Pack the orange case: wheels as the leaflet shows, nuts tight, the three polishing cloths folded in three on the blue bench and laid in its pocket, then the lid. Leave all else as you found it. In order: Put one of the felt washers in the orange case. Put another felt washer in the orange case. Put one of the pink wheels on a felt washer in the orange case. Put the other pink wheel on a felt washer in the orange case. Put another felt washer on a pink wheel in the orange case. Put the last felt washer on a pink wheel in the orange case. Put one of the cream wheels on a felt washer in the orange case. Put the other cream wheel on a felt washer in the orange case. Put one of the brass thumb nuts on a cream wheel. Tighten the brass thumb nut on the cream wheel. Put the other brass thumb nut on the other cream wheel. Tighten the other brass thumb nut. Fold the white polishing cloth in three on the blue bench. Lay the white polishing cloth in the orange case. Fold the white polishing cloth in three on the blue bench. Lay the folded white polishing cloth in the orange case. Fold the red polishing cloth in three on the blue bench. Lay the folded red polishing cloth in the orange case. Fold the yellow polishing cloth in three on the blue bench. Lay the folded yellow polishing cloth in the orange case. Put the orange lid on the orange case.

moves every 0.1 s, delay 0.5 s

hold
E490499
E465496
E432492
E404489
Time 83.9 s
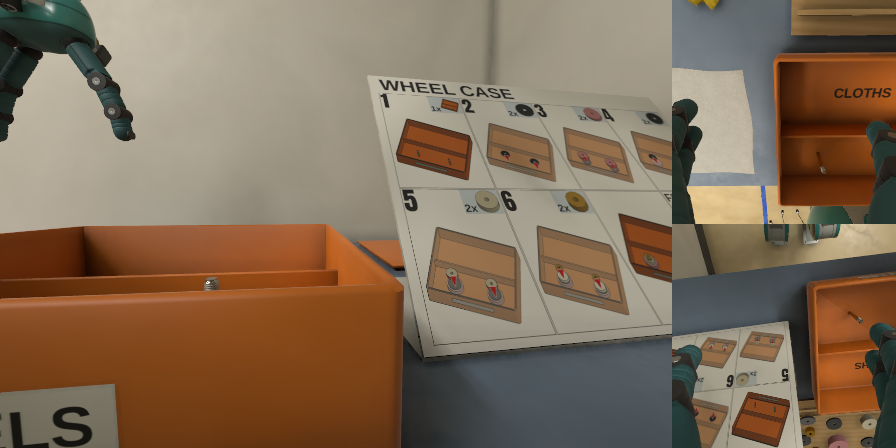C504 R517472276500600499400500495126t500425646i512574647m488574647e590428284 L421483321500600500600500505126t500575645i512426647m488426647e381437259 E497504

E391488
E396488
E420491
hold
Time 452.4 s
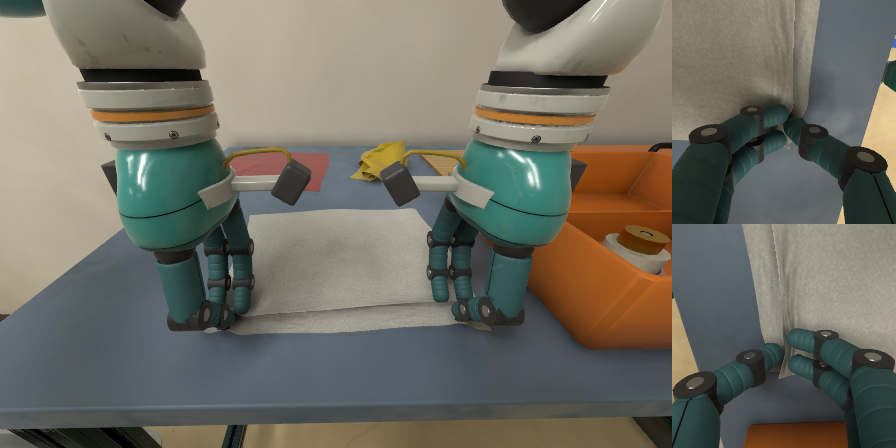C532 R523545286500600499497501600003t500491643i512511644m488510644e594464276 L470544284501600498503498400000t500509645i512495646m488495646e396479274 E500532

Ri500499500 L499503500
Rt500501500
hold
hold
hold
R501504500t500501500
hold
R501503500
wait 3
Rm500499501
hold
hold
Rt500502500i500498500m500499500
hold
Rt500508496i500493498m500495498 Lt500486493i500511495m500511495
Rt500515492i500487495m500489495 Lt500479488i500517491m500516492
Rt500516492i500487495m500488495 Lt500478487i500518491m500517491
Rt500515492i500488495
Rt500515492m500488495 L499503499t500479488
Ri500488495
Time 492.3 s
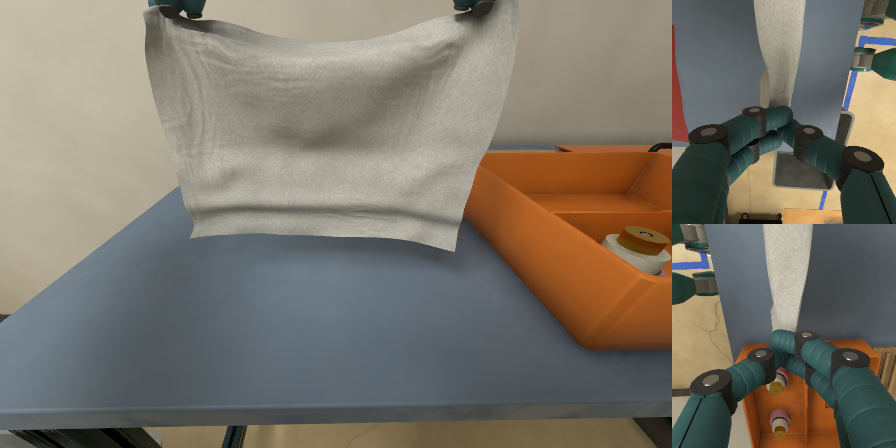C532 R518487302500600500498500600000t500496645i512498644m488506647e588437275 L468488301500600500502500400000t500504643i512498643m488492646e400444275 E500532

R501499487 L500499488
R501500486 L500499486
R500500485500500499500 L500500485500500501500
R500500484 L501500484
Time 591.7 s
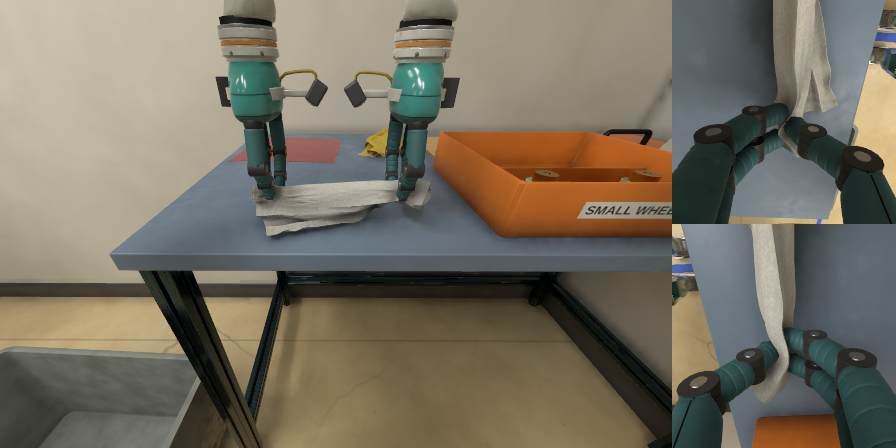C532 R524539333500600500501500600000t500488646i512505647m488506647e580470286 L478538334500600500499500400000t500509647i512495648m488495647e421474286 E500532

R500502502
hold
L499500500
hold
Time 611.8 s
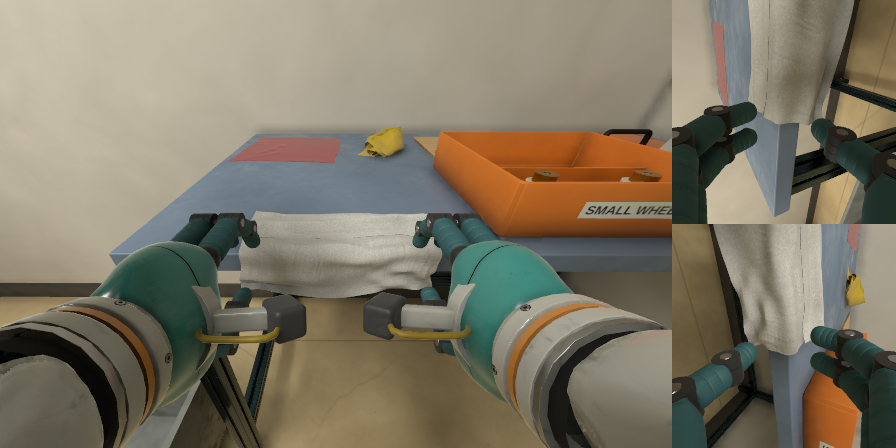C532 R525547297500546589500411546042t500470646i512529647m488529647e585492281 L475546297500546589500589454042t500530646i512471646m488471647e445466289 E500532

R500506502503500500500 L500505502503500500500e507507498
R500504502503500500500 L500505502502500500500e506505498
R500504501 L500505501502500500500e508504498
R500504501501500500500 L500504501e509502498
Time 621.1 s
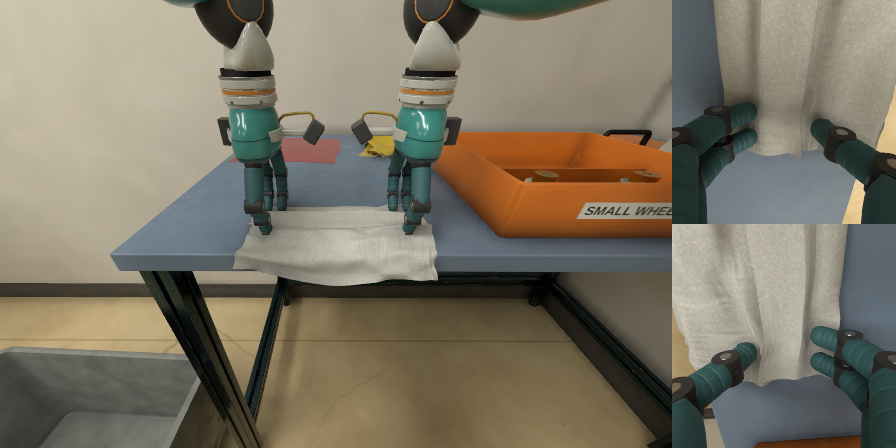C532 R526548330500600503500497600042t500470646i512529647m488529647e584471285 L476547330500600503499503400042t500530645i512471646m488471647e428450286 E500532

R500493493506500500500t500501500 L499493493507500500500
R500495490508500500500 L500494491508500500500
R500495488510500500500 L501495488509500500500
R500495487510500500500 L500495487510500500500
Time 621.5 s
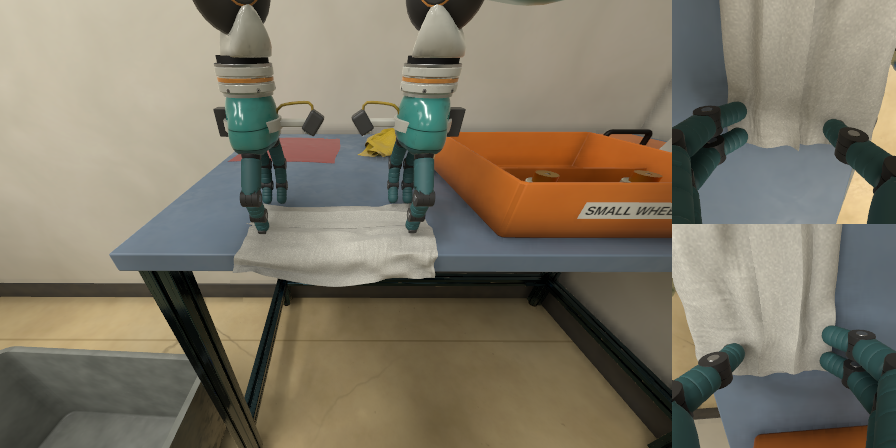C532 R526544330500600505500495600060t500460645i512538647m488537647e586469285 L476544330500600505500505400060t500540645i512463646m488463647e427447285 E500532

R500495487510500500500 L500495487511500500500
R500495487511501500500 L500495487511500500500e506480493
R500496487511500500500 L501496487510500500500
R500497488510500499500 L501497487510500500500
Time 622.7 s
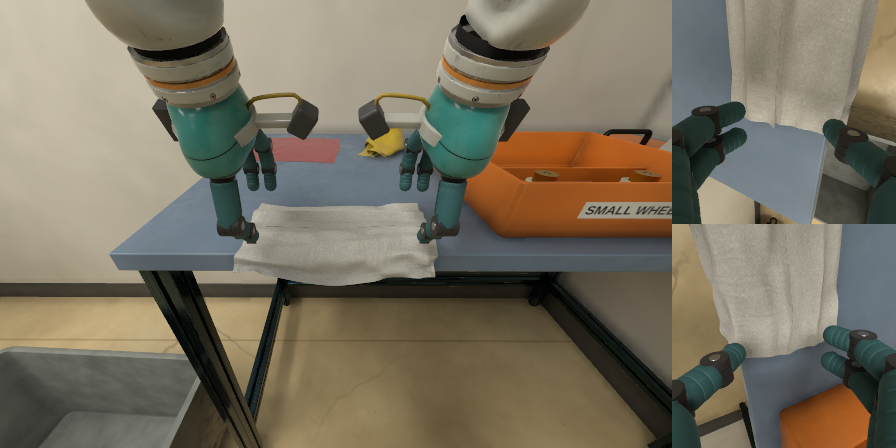C532 R526538315500588547500453588060t500461645i512538647m488537647e597465280 L476537315500588547499547412060t500540645i512462646m488462647e427430279 E500532

R500504488510500500500 L500504488511499500500
R500504489510500500500 L501504489511499500500
R500506490511500500500 L500506490511500500500e517519508
R500509491511501500500 L500509490510500500500
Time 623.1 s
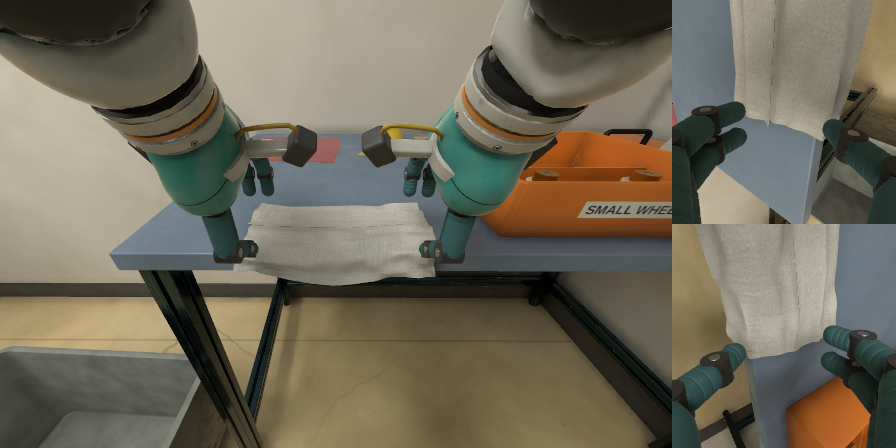C532 R526539310500580561500439580060t500461645i512538647m488537647e597469280 L476538311500580561500561420060t500540645i512462646m488462647e428436282 E500532

R500515494510500500500e489520502 L500515494509500500500
R500520498509500499500e490520501 L500520497509500500500
R500519500507500499500e492520499 L500520500508500500500
R500517501506500500500e494517498 L500517501507500500500
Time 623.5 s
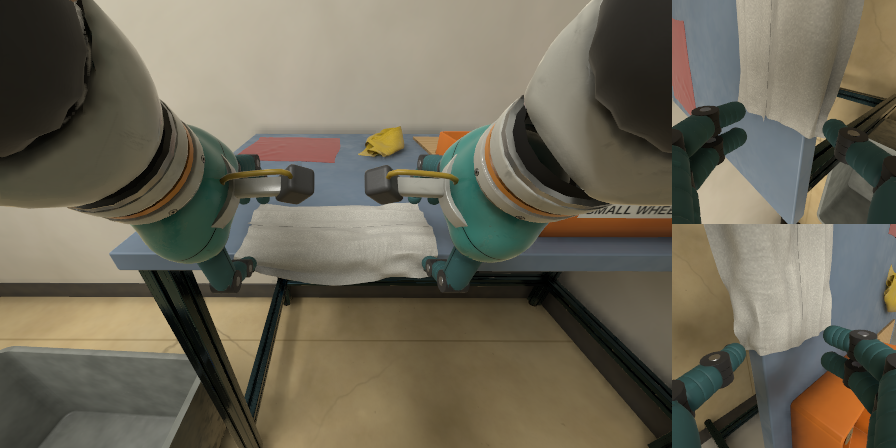C532 R526540306500571571500429571060t500461645i512538647m488537647e595474281 L476539306500570571500571430060t500540645i512462646m488462647e431442285 E500532

R500515502504500500500 L500515502
R500511504503500500500 L500511504502500500500
R500508505 L499508505
R501507504 L500506504
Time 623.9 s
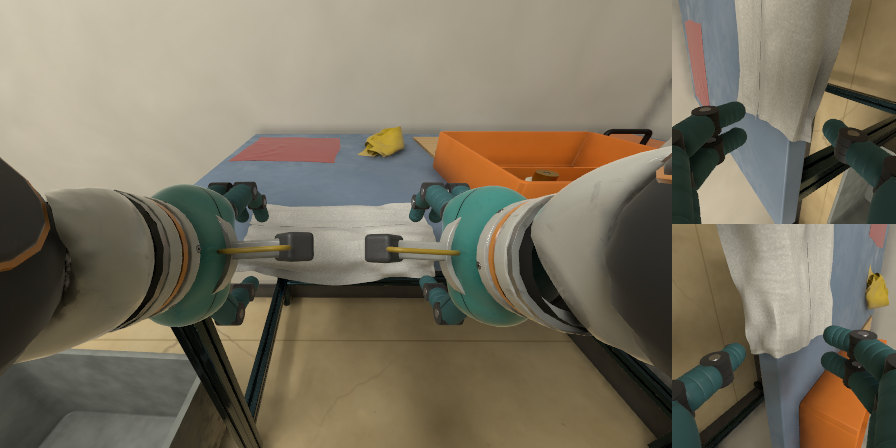C532 R526547304500558582500418558060t500461645i512538647m488537647e590485281 L476546304501558582500582442060t500540645i512462646m488462647e440457288 E500532

L500503502
L500501500
R499500500
hold
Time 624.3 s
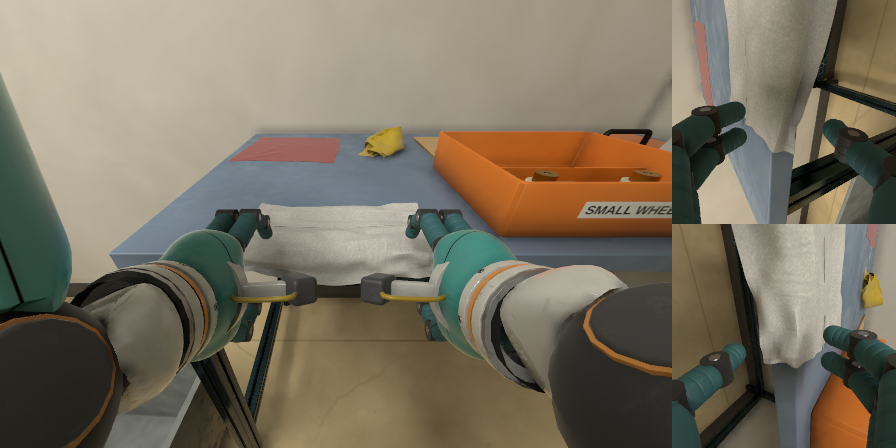C532 R526552305500553585500415553060t500461645i512538647m488537647e589489280 L476552305501553585500585447060t500540645i512462646m488462647e442463289 E500532

hold
hold
R500500501 L500500501
R500500503 L500500503
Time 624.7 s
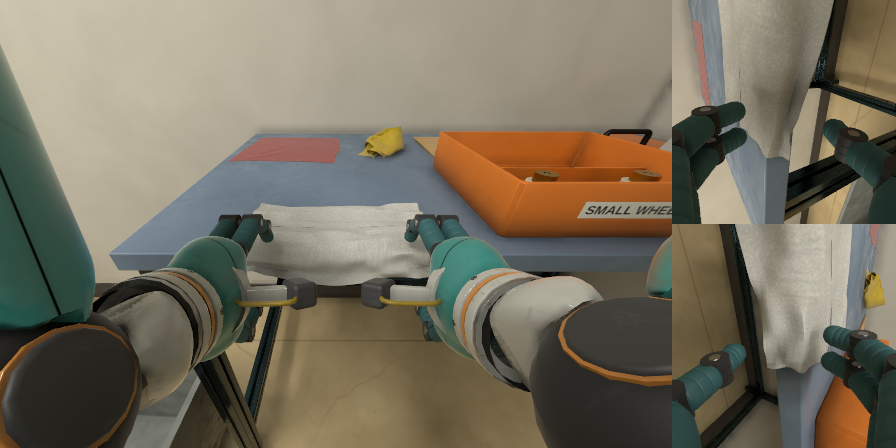C532 R526554306500553585500415553060t500461645i512538647m488537647e589490280 L476553306501553585500585447060t500540645i512462646m488462647e442464289 E500532

R500500504 L500500504
R500500504 L501501504
R500500505499500500500 L501501504
R501501505 L500501504
R501501505 L500500505
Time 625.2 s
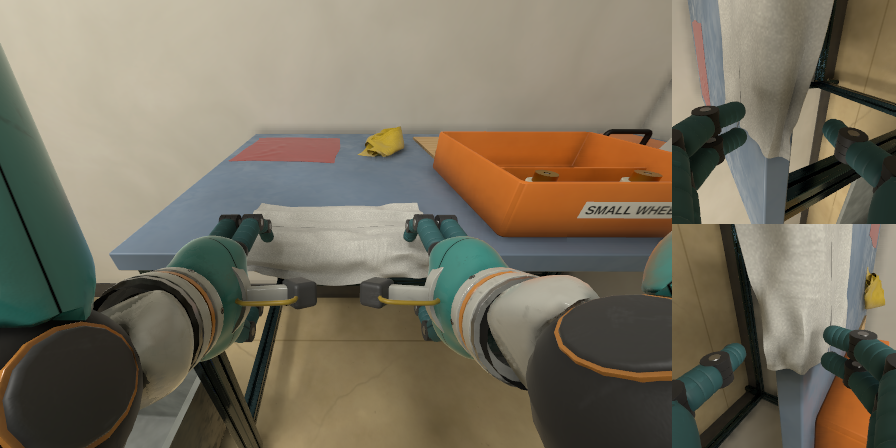C532 R526554307500553585500415553060t500461645i512538647m488537647e589490280 L476553307501553585500585447060t500540645i512462646m488462647e442464289 E500532

R500501504 L500500505500499501500
R500500504 L500500504
R500500504e499495502 L500500504500500500500
R500499505 L500500504
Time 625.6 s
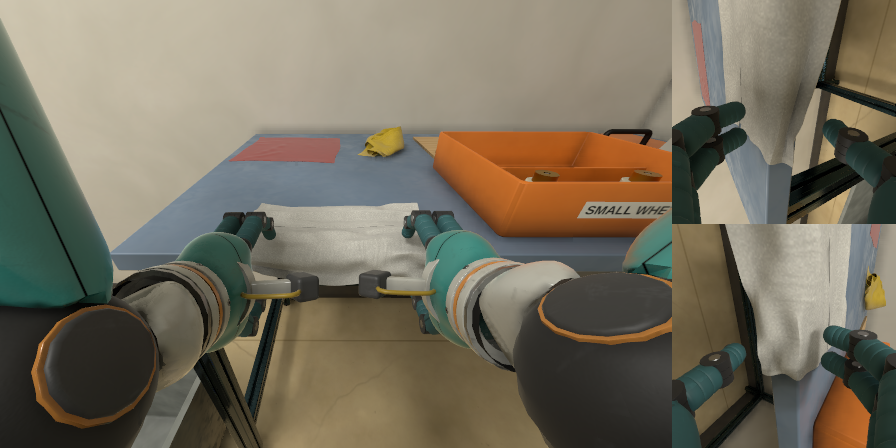C532 R526554309500553585500415553060t500461645i512538647m488537647e590489280 L476554308501553585500585447060t500540645i512462646m488462647e441463289 E500532

R500499505 L500499504
R500499505 L500499504
R500499504 L500499504
R500498502 L500499503
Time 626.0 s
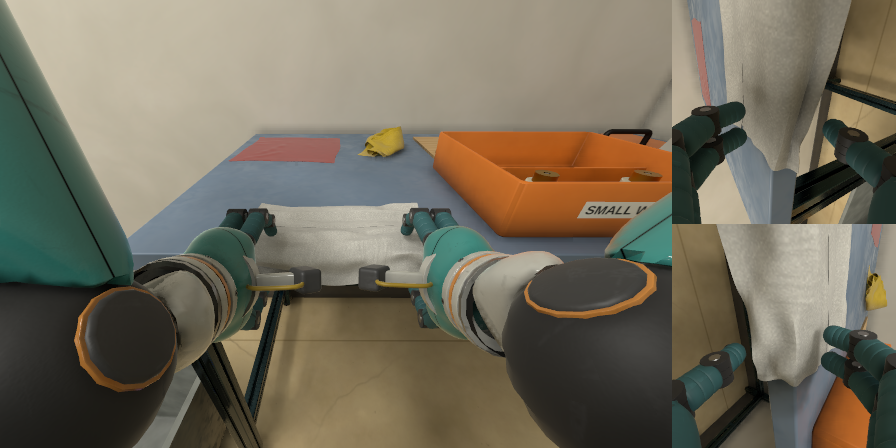C532 R526554310500553585500415553060t500461645i512538647m488537647e590489280 L476554310500553585500585447060t500540645i512462646m488462647e442463289 E500532

R500497501 L500498501
R500496500 L500496500
R500496499 L500496500
R500496499 L500496500
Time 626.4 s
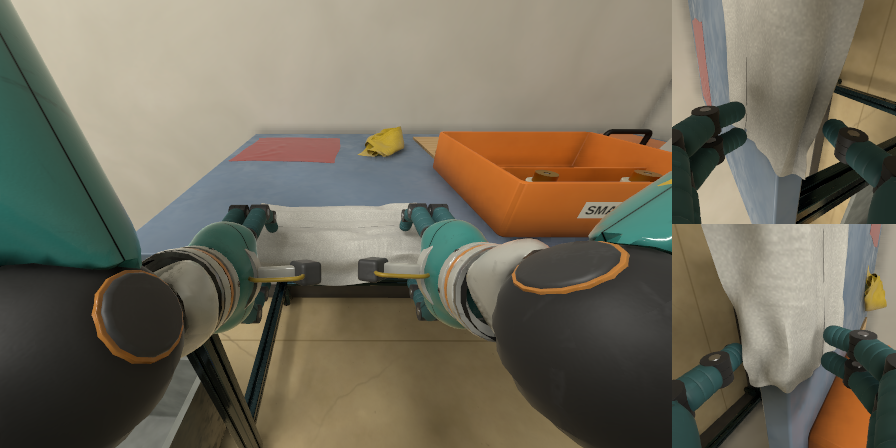C532 R526554312500553585500415553060t500461645i512538647m488537647e590487281 L476553312500553585500585447060t500540645i512462646m488462647e441462289 E500532

R500496498 L500496499
R500495498 L500496499
R500496498 L500496499
R500496497 L500496499
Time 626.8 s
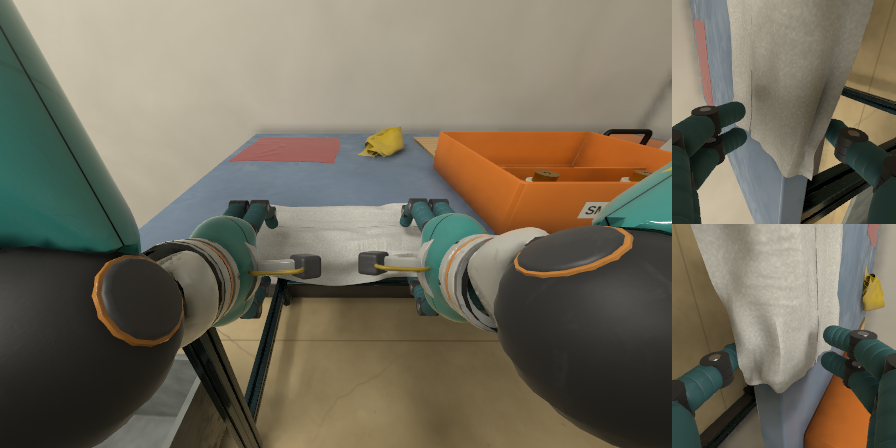C532 R526552313500553585500415553060t500461645i512538647m488537647e590486281 L476552313500553585500585447060t500540645i512462646m488462647e441460289 E500532

R500496497 L500496499
R500496498 L500496499
R500497498 L500496498
R500497498 L500496498
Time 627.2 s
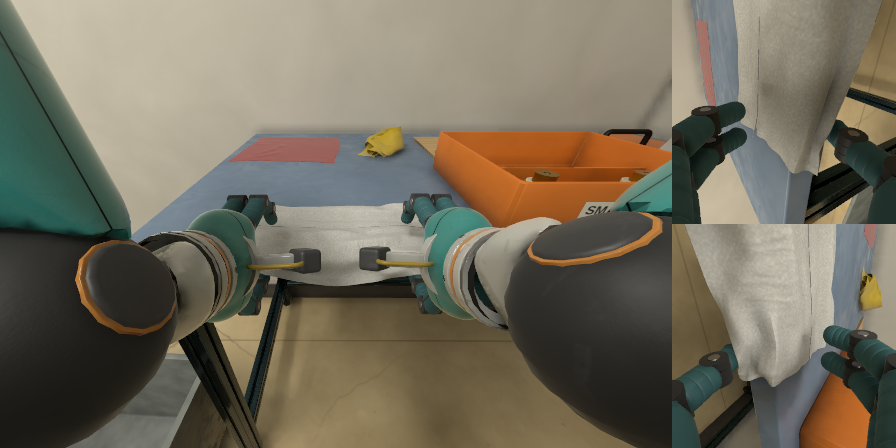C532 R526550312500553585500415553061t500460645i512538647m488537647e590485281 L476550312500553585500585447060t500540645i512462646m488462647e440459289 E500532

R500496498 L500496499
R500495499 L500496499
R500495499 L500496499
R500495500e499494502 L500496500
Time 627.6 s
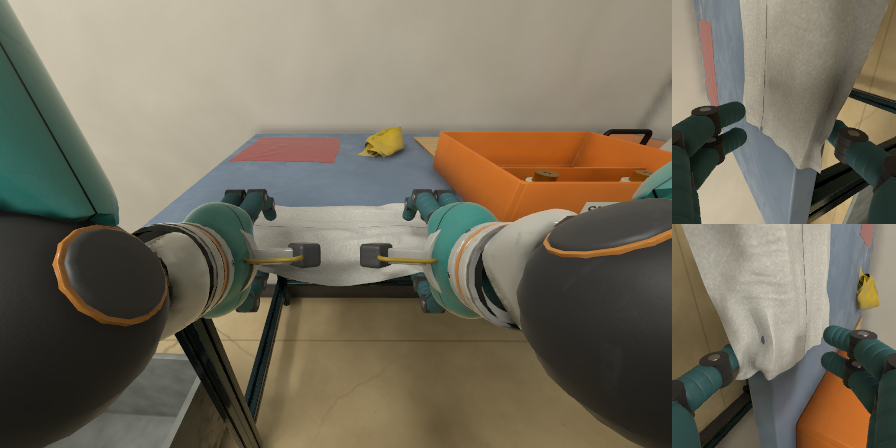C532 R526549311500553585500415553060t500461645i512538647m488537647e591485281 L476548311500553585500585447060t500540645i512462646m488462647e440458288 E500532

R500495500 L500496500
R500496500 L500496500
R500496500 L500496500
R500495501 L500496501
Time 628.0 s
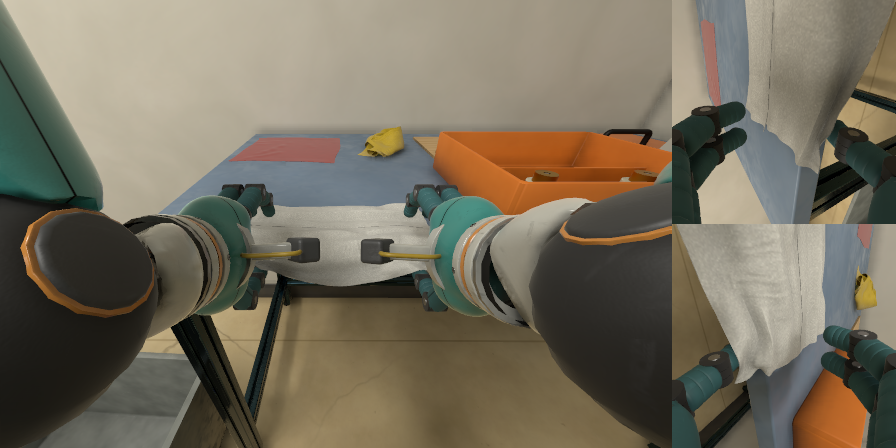C532 R526547310500553585500415553060t500461645i512538647m488537647e591484281 L476547311500553585500585447060t500540645i512462646m488462647e440456288 E500532

R500495501 L500496501
R499497500 L500496500
L500498500
hold
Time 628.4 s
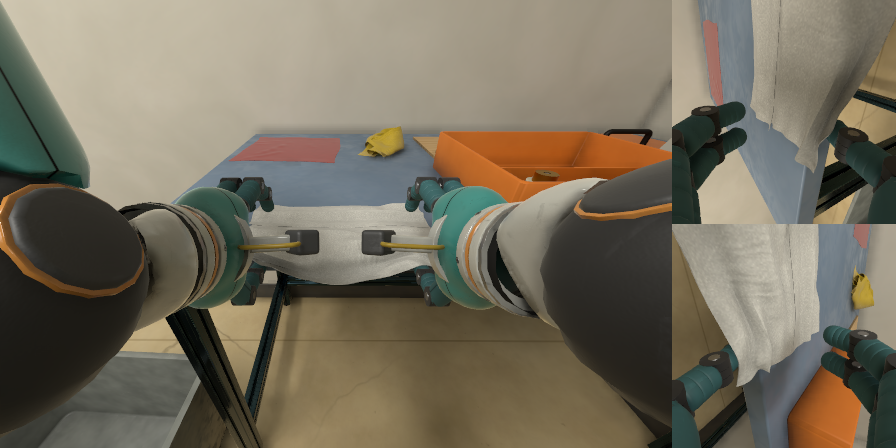C532 R526545310500553585500415553060t500461645i512538647m488537647e591482281 L476545311500553585500585447060t500540645i512462646m488462647e439455288 E500532

R500500500
hold
Rt500505500i500495500m500495500 Lt500495500i500505500m500505500
hold
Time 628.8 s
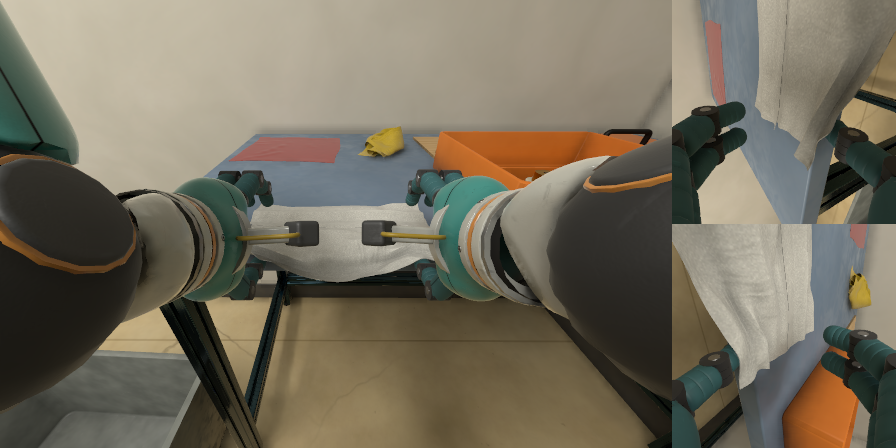C532 R526543310500553585500415553060t500461645i512538647m488537647e591481281 L476543311500553585500585447060t500540645i512462646m488462647e439453288 E500532

Rt500505500i500495500m500495500 Lt500495500i500505500m500505500
Rt500505500i500495500m500495500 Lt500495500i500505500m500505500
Rt500505500i500495500m500495500 Lt500495500i500505500m500505500
Rt500505500i500495500m500495500 Lt500495500i500505500m500505500
Rt500505500i500495500m500494500 Lt500495500i500505500m500505500
Rt500505500i500495500m500494500 Lt500495500i500505500m500505500
Rt500505500i500495500m500494500 Lt500495500i500505500m500506500
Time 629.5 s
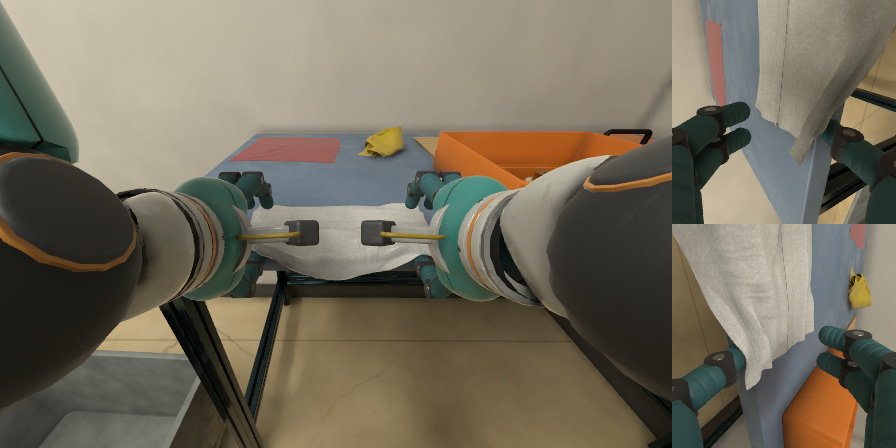C532 R526543310500553585500415553052t500465645i512534647m488533647e591481281 L476543311500553585500585447052t500535646i512466647m488466647e439453288 E500532

Rt500505500i500495500m500494500 Lt500495500i500505500m500505500
Rt500505500i500495500m500494500 Lt500500499i500505500m500506500
Rt500505500i500495500m500494500 Lt500501500i500505500m500506500
Rt500505500i500495500m500494500 Lt500501500i500505500m500506500
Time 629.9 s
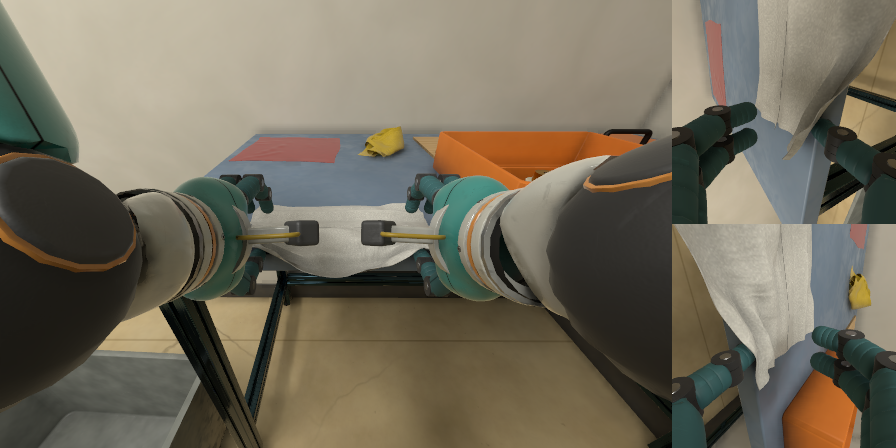C532 R526543310500553585500415553039t500471645i512528647m488527647e591481281 L476543311500553585500585447039t500529646i512473647m488472647e439453288 E500532

Rt500505500i500495500m500494500 Li500505500m500506500
Rt500505500i500495500m500494500 Li500505500m500506500
Rt500505500i500495500m500494500 Li500505500m500506500
Rt500505500i500495500m500494500 Li500505500m500506500
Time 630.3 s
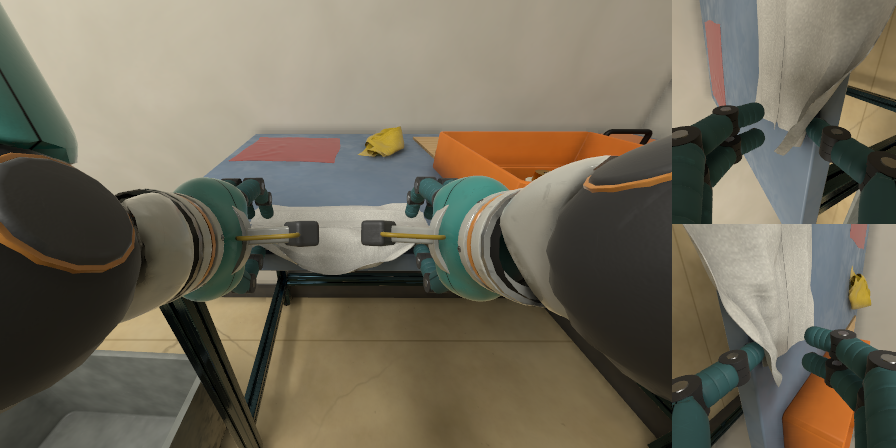C532 R526543310500553585500415553027t500477645i512522647m488520647e591481281 L476543311500553585500585447030t500526645i512478647m488479647e439453288 E500532

Rt500505500i500495500m500494500 Li500505500m500506500
Rt500505500i500495500m500494500 Li500505500m500506500
Rt500505500i500495500m500494499 Li500505500m500506500
Rt500505500i500495500m500494499 Li500505500m500506500
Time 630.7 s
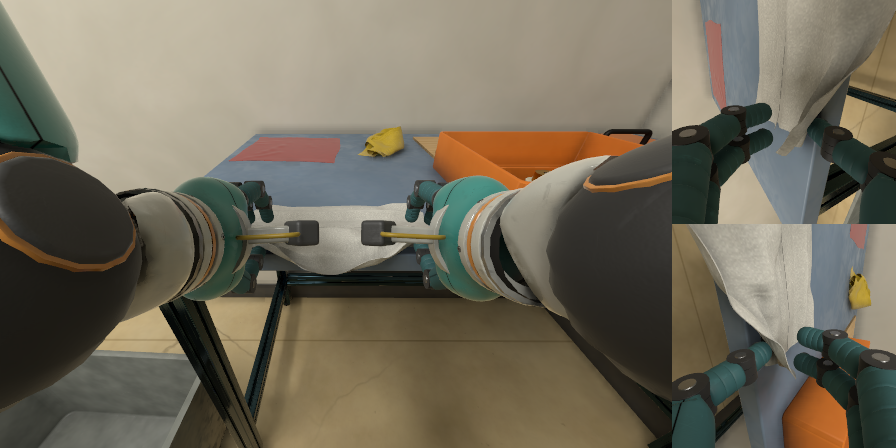C532 R526543310500553585500415553015t500483645i512517647m488513647e591481281 L476543311500553585500585447025t500527646i512484647m488486647e439453288 E500532

Rt500505500i500495500m500494500 Li500505500m500506500
Rt500505500i500495500 Li500505500m500505500
Rt500506500i500495500 Li500505500m500504499
Rt500507499i500494500 Li500505500
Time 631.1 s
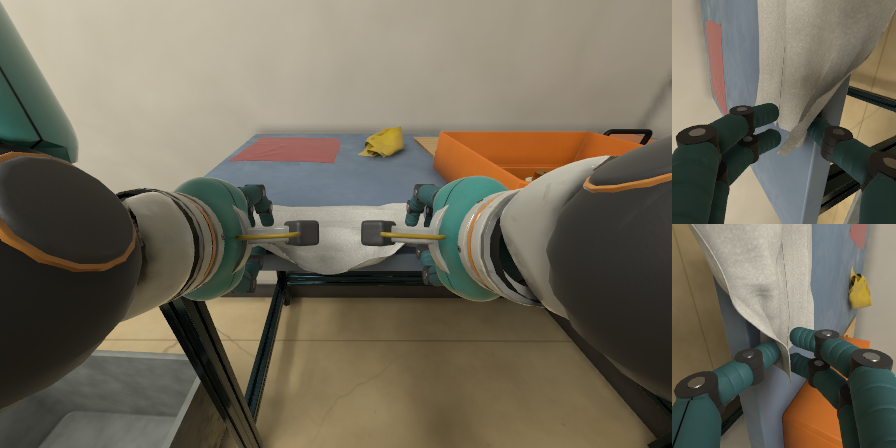C532 R526543310500553585500415553005t500488645i512512647m488508647e591481281 L476543311500553585500585447020t500527646i512489647m488491647e439453288 E500532

Rt500504498i500498499m500495498 Lt500496499i500502499m500504498
Rt500510495i500493496m500491495 Lt500493498i500503498m500505498
Rt500516492i500488494m500486493
Rt500519490i500486493m500484492 Lt500494499
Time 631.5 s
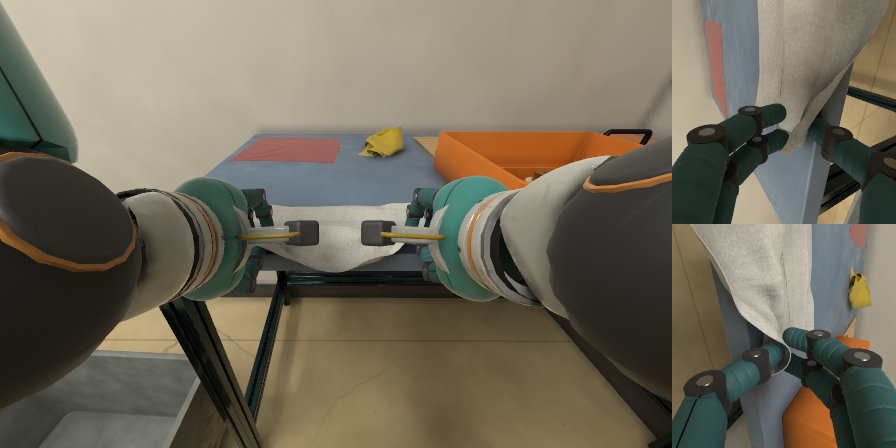C532 R526543310500553585500415553000t500492646i512507647m488504648e591481281 L476543311500553585500585447014t500527646i512494647m488498647e439453288 E500532

Ri500486494 Lt500496499i500502499
Lt500496499i500503499m500502499
R500501499 L500502499t500496499i500504499
R500502499 Lt500496499i500504499m500502499
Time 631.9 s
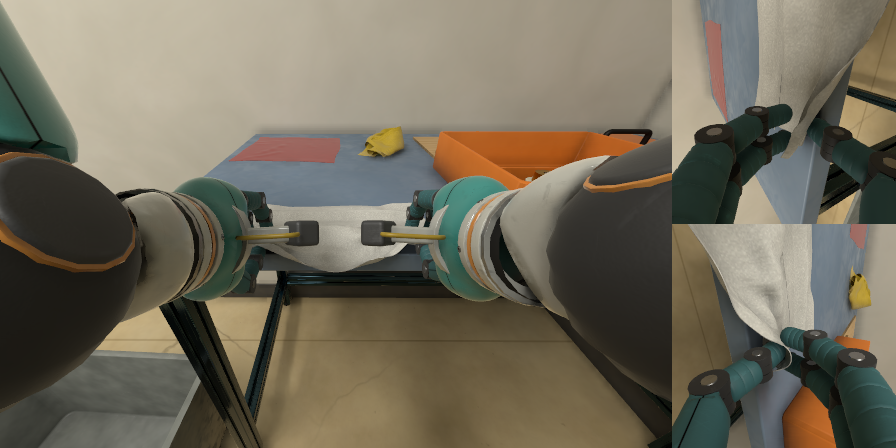C532 R526543310500553585500415553000t500493647i512505647m488504648e591481281 L476543311500553585500585447006t500524645i512499646m488503645e439453288 E500532

R500503499 L500502499t500496499i500504499m500503499
R500503499 L501502499t500495499i500503499m500503498
R500503499 L500503498t500494498i500503498m500504497
R500502499 L500503498t500493498i500504498m500505497
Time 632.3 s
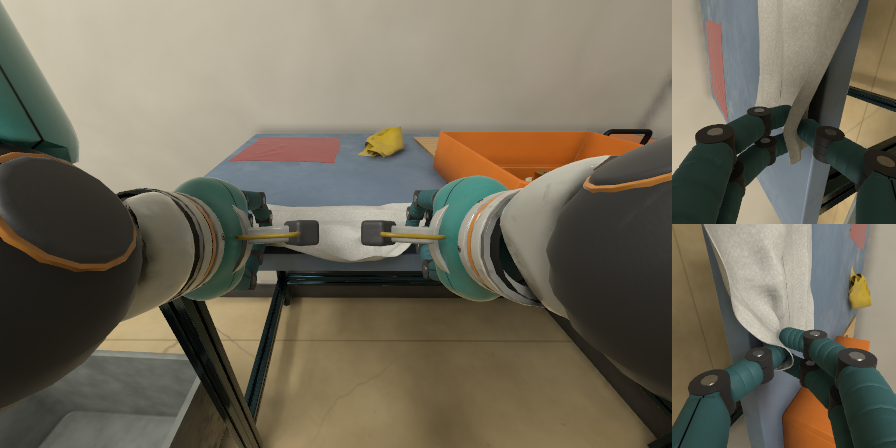C532 R526543310500553585500415553000t500494646i512505647m488503648e591482281 L476544311500553585500585447000t500518643i512502644m488505645e439453288 E500532

R500502499 L500503498t500493498i500505498
R500502499 L500502499t500492497m500506497
R501502499 L500502499t500491497i500506497m500507496
R501502499 L500502499i500506497
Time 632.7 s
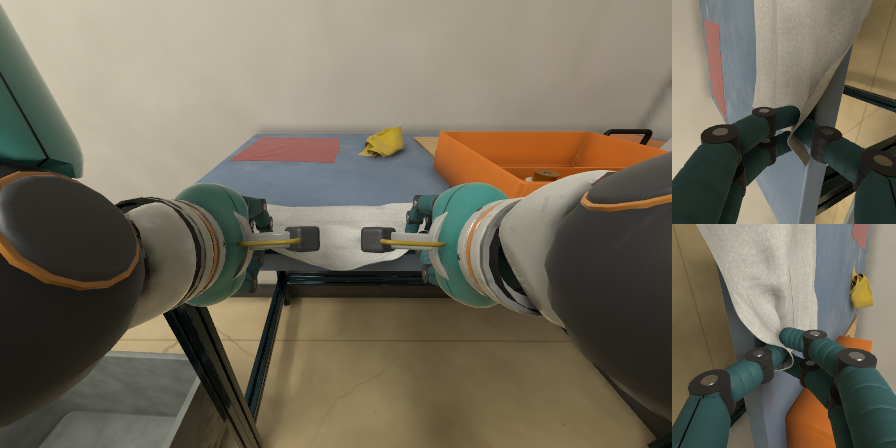C532 R526545310500553585500415553000t500494646i512505647m488503648e591482281 L476544311500553585500585447000t500517643i512504644m488505645e439454288 E500532

R500502499 L500502499
R500502499 L500502499
R500503499 L500503499i500507497
R500503499 L500503499
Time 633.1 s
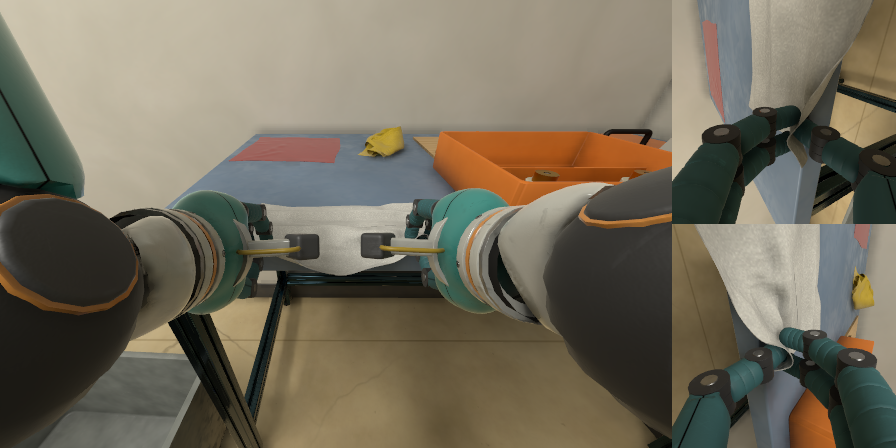C532 R526546309500553585500415553000t500494646i512505647m488503648e591483281 L476546310500553585500585447000t500516643i512504644m488504644e440456288 E500532

R500502499 L500502498
R500502499 L500502498
R500502499 L500502499
R500502499 L500502499
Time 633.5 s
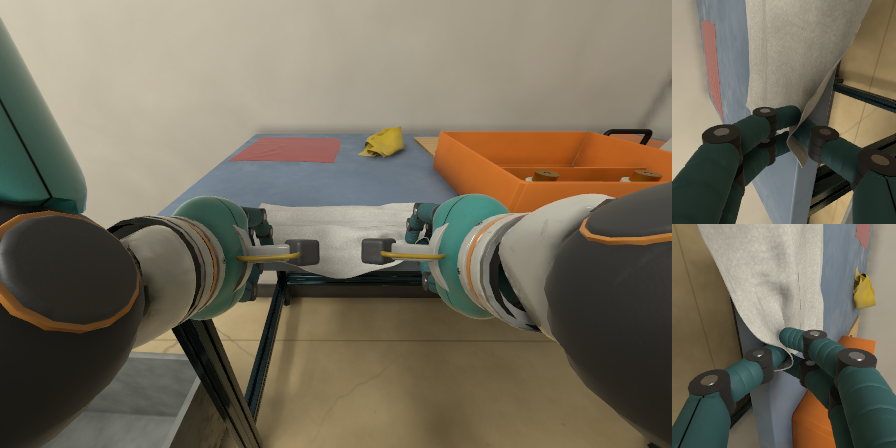C532 R526547309500553585500415553000t500494646i512505647m488503648e591484281 L476547309500553585500585447000t500515643i512505644m488504644e440457288 E500532

R500502499 L500503499
R500502499 L500502499
hold
hold
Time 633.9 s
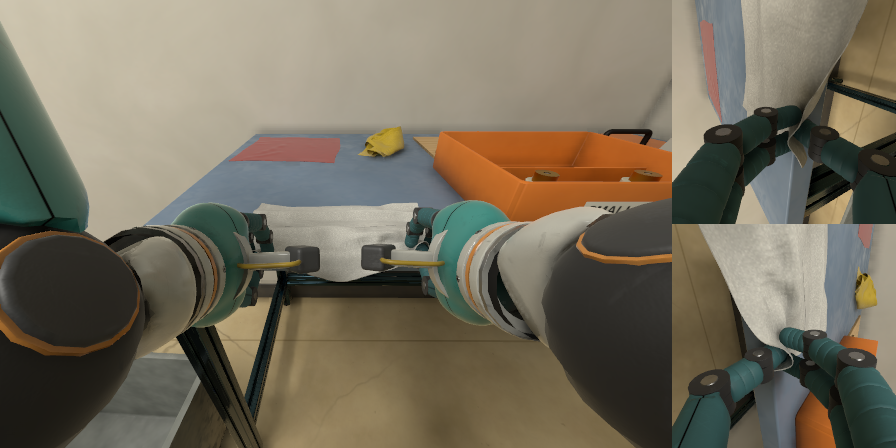C532 R526547308500553585500415553000t500494646i512505647m488503648e590485281 L476548309500553585500585447000t500515643i512505644m488504644e440458289 E500532

R500501500500500500500
hold
hold
hold
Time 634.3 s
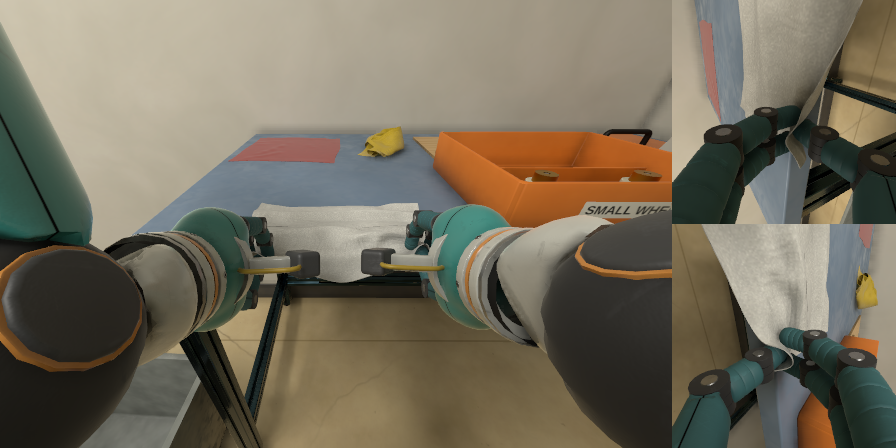C532 R526548308500553585500415553000t500494646i512505647m488503648e590486281 L476548309500553585500585447000t500515643i512505644m488504644e441459289 E500532

hold
R500500500499500500500 L500500501
R500499501498500500500e500494501 L500498501498501500500
R500497501498500500500e501491502 L500496501497501500500
R500495502497500500500 L500495502497500500500
R500494503496500500500 L499494502496500500500
R500493503495500500500 L500492503496500500500
R500493503495500500500 L500493503495500500500
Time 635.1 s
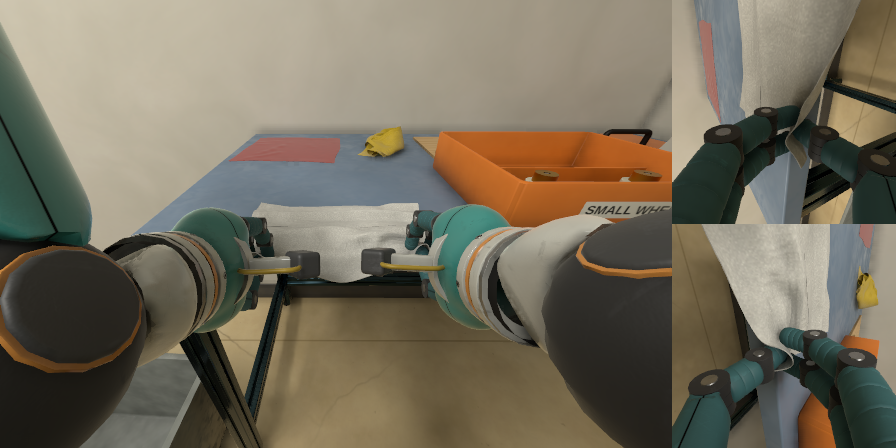C532 R526548308500554584500416554000t500494646i512505647m488503648e590486281 L476548308500553585500585447000t500515643i512505644m488504644e441459289 E500532

R500494504494500500500 L500494504494500500500
R500495505493500500500 L499495505493500500500
R500495505492500500500 L500495506492500500500
R500494506492500500500 L499495506492500500500
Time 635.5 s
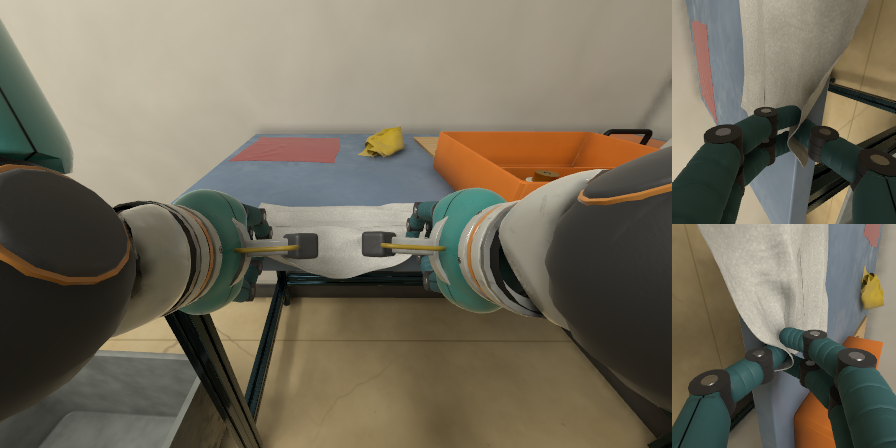C532 R526546309501558582500418558000t500494646i512505647m488503648e591482281 L476546309500558582499582442000t500515643i512505645m488504644e439454288 E500532

R500494507492500500500 L499494507492501500500e493480494
R500495507491500500500e504484499 L500495507491501500500e495480493
R501495506491500501500e504483499 L500494507491500500500e493483493
R500494507492500501500 L499493507492500500500e491487493
